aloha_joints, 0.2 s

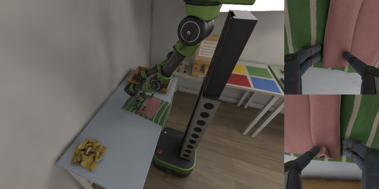R joints -17 15 48 13 -107 16, 387 -98 827, -12 0 -99, 99 0 -12, 48, tips 0 -34 146, 12 31 146, -12 32 147. L joints -18 18 43 13 -105 16, 400 87 827, -11 0 -99, -99 0 11, 46, tips 0 32 146, 12 -31 147, -12 -31 147. Torso joints 844. Base. Camera 74 888 1760, 27 -70 -66, -93 -36 0
[-0.312, 0.316, 0.749, 0.234, -1.837, 0.280, 0.37, 0.000, 0.032, 0.146, 0.012, -0.031, 0.147, -0.012, -0.031, 0.147, -0.297, 0.260, 0.830, 0.227, -1.871, 0.278, 0.38, 0.000, -0.034, 0.146, 0.012, 0.031, 0.146, -0.012, 0.032, 0.147, 0.844, 0.000, 0.000, 0.000]

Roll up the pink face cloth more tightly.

[-0.312, 0.320, 0.739, 0.234, -1.832, 0.279, 0.37, 0.000, 0.033, 0.146, 0.012, -0.031, 0.147, -0.012, -0.031, 0.147, -0.297, 0.260, 0.828, 0.227, -1.869, 0.278, 0.38, 0.000, -0.034, 0.146, 0.012, 0.032, 0.146, -0.012, 0.031, 0.147, 0.844, 0.000, 0.000, 0.000]
